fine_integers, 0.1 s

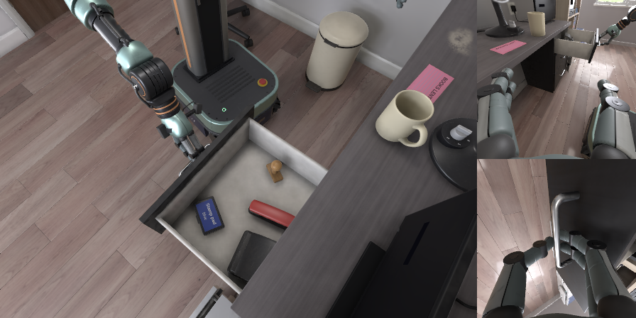R 418 -422 62, 51 -7 -86, 85 16 50, 4, tips 0 -11 144, 12 9 147, -12 12 148. L 414 270 206, 49 -82 -30, -86 -51 -1, 126, tips 0 75 145, 12 -74 147, -12 -74 147. Camera 731 -524 722, -32 27 -91, 65 76 -1
41769,-42154,6197,17440,20068,4130,411,0,-1063,14438,1151,898,14707,-1151,1217,14750,41402,26950,20560,18614,-10751,13819,12610,0,7516,14544,1151,-7410,14652,-1152,-7410,14652

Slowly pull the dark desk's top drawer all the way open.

41464,-42203,6531,17447,20077,4122,1085,0,-1670,14435,1152,1546,14601,-1152,1806,14640,41375,26954,20579,18601,-10753,13840,12610,0,7516,14543,1152,-7410,14652,-1151,-7410,14652
